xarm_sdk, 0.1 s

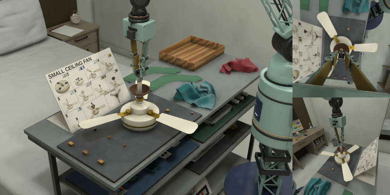R 734 156 1096, 0 0 -100, -78 62 0, 29. Base. Camera 627 1719 1885, 4 -86 -51, -100 -5 0
arm.set_servo_cartesian([734.3, 155.8, 1096.2, 180.0, -0.1, -128.3])
arm.set_gripper_position(139)
base.move(0.0, 0.0, 0.0)

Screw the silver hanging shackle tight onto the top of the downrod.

arm.set_servo_cartesian([734.4, 156.7, 1096.3, 180.0, -0.1, -147.8])
arm.set_gripper_position(76)
base.move(0.0, 0.1, 0.0)
